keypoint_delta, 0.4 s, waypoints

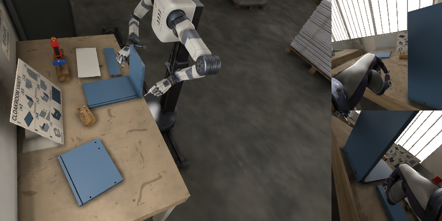R -154 974 1186, -18 88 -43, -33 -47 -82, 0, tips 21 44 80, 18 48 125, 6 44 75, -10 41 66, -23 39 60. L 48 919 902, -68 73 -8, 37 44 82, 0, tips 18 -36 107, 19 -53 106, 7 -45 63, -10 -43 56, -22 -42 51. Base. Camera 1888, 13 76 63, 99 -16 0

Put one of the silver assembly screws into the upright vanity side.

R500500500t501500500i500501500m500499500r500500501l500500500 L408489389530519535537534529t499495497i500502500m500500501r500500500l501500501 B500500500
